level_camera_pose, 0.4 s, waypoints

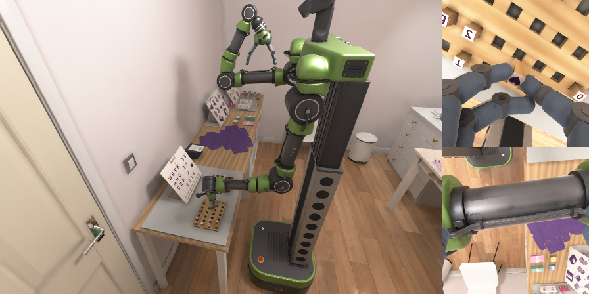R 209 244 1182, 0 100 0, -98 0 22, 126, tips 0 -75 146, 12 74 147, -12 74 147. L -73 953 802, 10 99 -9, -17 10 98, 0, tips 0 13 145, 12 -11 145, -12 11 129. Base. Camera 1831, -2 56 83, 100 3 0
R552561545500600500402500522126t500500500i500500500m500500500 L482738451510599491483510598000t500500500i500500500m500500500 B500500500

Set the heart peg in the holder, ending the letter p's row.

L484736457506599488527510596000t500494498i500507497m500502500
